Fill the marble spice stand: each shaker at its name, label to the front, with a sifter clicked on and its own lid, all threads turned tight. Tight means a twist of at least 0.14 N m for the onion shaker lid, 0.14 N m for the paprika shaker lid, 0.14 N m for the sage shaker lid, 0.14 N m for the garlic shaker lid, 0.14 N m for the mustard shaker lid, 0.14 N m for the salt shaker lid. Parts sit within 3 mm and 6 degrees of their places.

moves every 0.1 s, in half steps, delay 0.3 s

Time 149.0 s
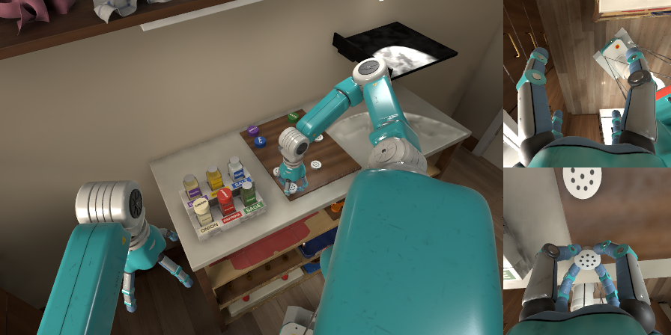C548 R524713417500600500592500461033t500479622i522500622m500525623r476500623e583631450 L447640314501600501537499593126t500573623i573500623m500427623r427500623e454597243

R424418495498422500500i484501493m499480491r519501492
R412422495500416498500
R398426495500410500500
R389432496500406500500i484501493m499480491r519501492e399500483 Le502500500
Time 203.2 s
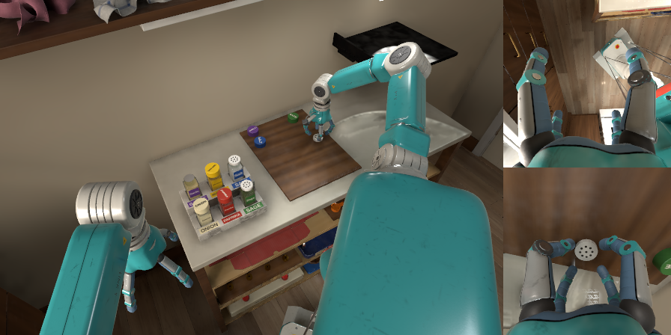C548 R556714483500600500503500600050t500468623i532500623m500532623r468500623e602618444 L447640314501600501537499593126t500573623i573500623m500427623r427500623e455598243

R500500500
R500498500500500502500
Rt500503500i497500501m500496500r504500500
Rt500504500m500495500
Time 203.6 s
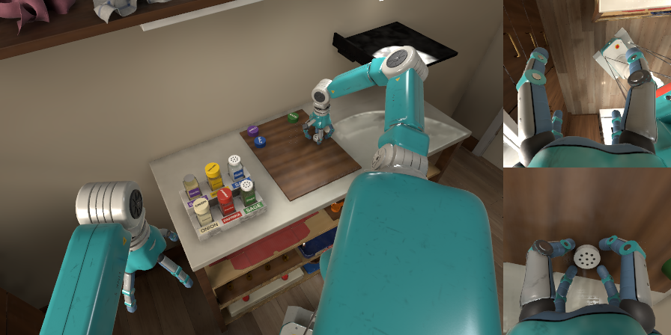C548 R556718482500600500503500600050t500468623i531500623m500532623r468500623e601621445 L447640314501600501537499593126t500573623i573500623m500427623r427500623e455598243

Ri496500500r504500500
Rt500504500i495500500m500495500r504500500
Rt500504500i495500500m500495500r504500500
Rt500504500i495500500r504500500
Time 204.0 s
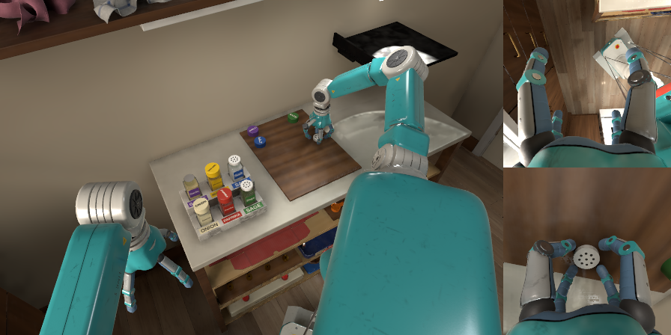C548 R556718483500600500503500600046t500470623i531500623m500529623r470500623e601621444 L447640314501600501537499593126t500573623i573500623m500427623r427500623e455598243

Rt500504500i495500500m500495500r504500500
R502500500t500499500i495500500m500500499r505500500
Ri497500500m500500499r499500500
Rt500505498i493500497m500492497r507500497
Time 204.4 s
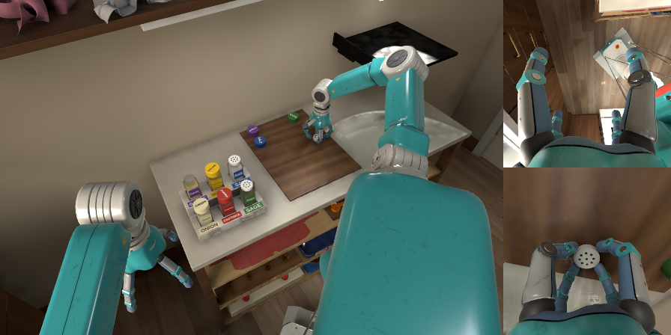C548 R556718483500600500503500600037t500474623i526500623m500525623r474500623e601621444 L447640314501600501537499593126t500573623i573500623m500427623r427500623e455598243

Rt500511496i486500494m500485495r514500494
Rt500514495i481500491m500481492r519500492
hold
hold
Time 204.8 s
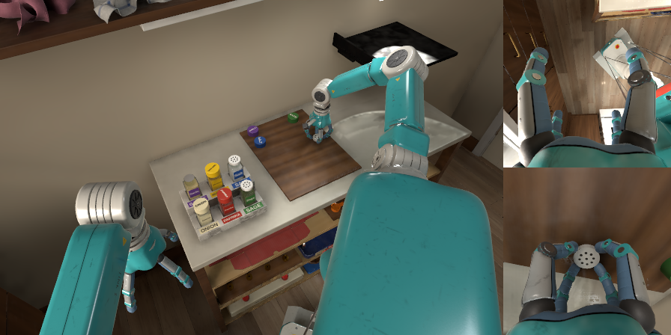C548 R556718483500600500503500600035t500475623i524500623m500524622r475500623e601621444 L447640314501600501537499593126t500573623i573500623m500427623r427500623e455598243

Rm500482492
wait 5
R500500500
hold
Ri483500493
hold
R500496500
R498484498
R493468495
R478448483500496500500
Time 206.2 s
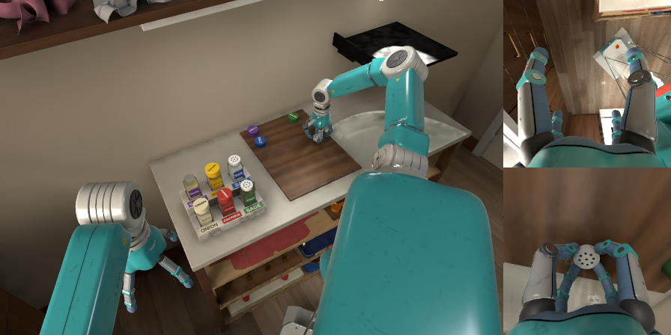C548 R556718483500600500503500600033t500476623i523500622m500523622r476500623e601621445 L447640314501600501537499593126t500573623i573500623m500427623r427500623e455598243

R458438470500492500500
R436436456500484500500
R419438446500476500500
R410444438500472500500
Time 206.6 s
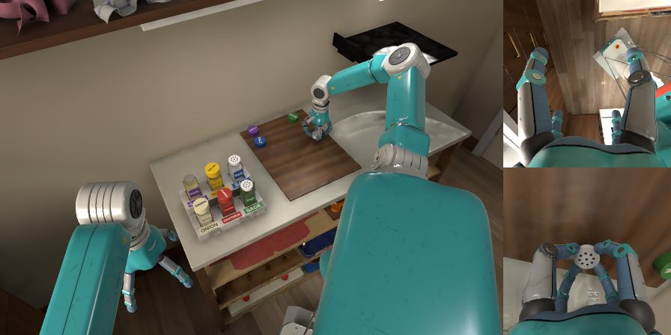C548 R553711480500600500501500600033t500476623i523500623m500523622r476500623e602616443 L447640314501600501537499593126t500573623i573500623m500427623r427500623e455598243

R404448435500470500500
R403452433500470500500e459538520
R401456433500470500500e442542522
R401458433500470500500
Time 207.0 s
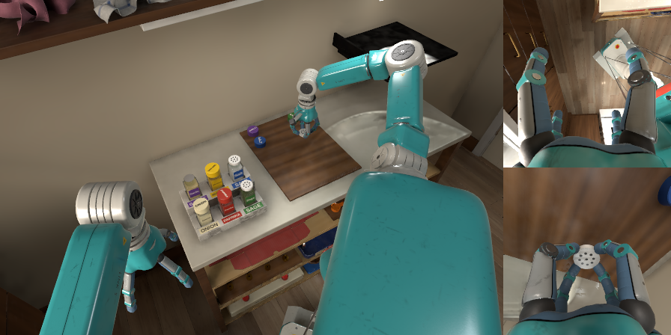C548 R538699470500600500486500599033t500476623i523500623m500523622r476500623e600617444 L447640314500600501537499593126t500573623i573500623m500427623r427500623e455598243

R401458433500470500500
R401458433498470500500
R399458433498470500500
R399460433500470500500
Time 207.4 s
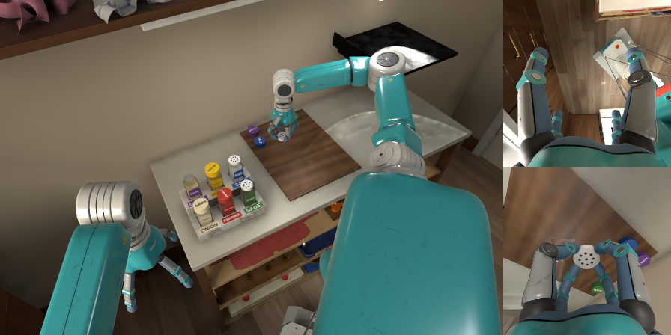C548 R516690456500600500464500593033t500476623i523500623m500523622r476500623e588626448 L447640314500600501537499593126t500573623i573500623m500427623r427500623e455599243

R401462433500470500500
R401462433500470502500
R399464431500470502500
R399468431500470500500
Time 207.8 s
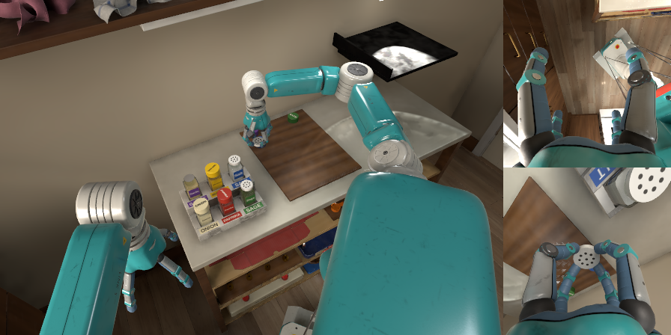C548 R492680439500600500442500581033t500476623i523500623m500523622r476500623e560635448 L447640314500600501537499593126t500573623i573500623m500427623r427500623e455599243

R399472431502470500500
R403476433502472502500
R408482438500474502500i484501493
R419490444500478502500
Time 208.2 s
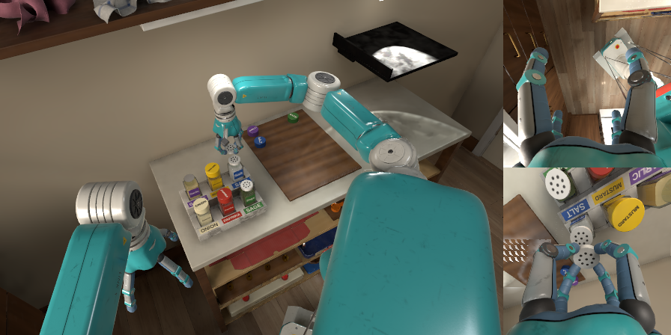C548 R470674424501600500425501566033t500476623i523500623m500522622r476500623e536635439 L447640314500600501537499593126t500573623i573500623m500427623r427500623e455599243

R430500451500484500500
R445512462500490500500
R460522472500494502500
R478524485
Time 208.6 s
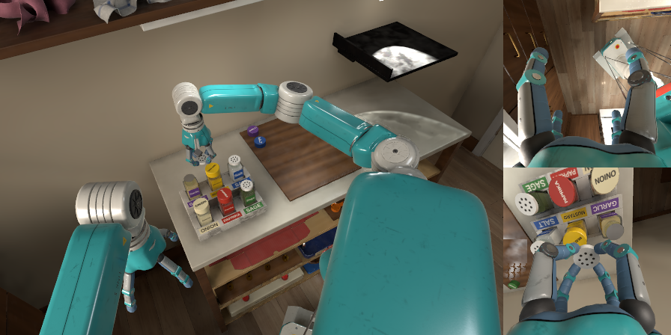C548 R453671413500600500415500553033t500476623i523500623m500522622r476500623e522633428 L447640314500600501537499593126t500573623i573500623m500427623r427500623e455599243

R491518495
R498510498
R500504498
hold
